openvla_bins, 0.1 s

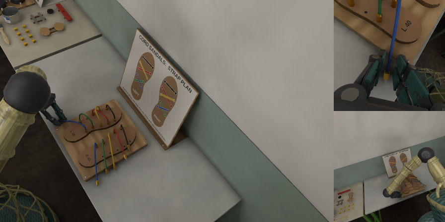R -496 39 1349, 41 74 54, -55 67 -50, 25. Base. Camera 1206, 8 -56 -82

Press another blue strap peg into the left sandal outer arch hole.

128 128 128 128 129 130 1 128 128 128
